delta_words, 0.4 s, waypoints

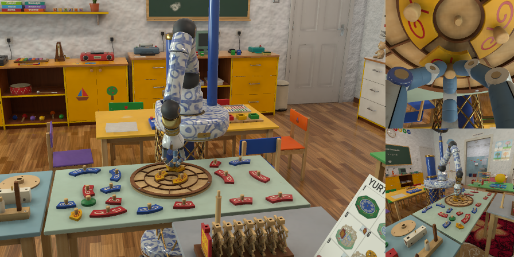R -66 678 1632, 5 97 23, -82 -9 56, 8, tips 0 -13 146, 11 7 146, -9 5 146. Base. Camera 1480, 0 31 95, 100 -1 0

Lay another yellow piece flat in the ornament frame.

R left 1 down 8 near 2 tipnear 1 close 8t500512494i485490491m513493492 B500500500
